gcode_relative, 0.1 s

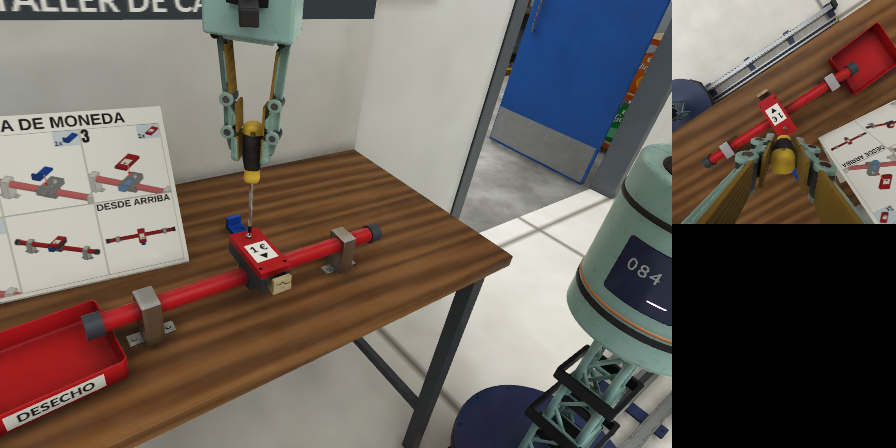R 663 -460 1112, 0 0 -100, 75 -67 0, 32. Base. Camera 980 128 1420, -55 -63 -55, -80 59 12

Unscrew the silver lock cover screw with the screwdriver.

G91 G1 X0.2 Y-0.3 Z0.2 A0.1 B0.0 C-3.9 S0.0
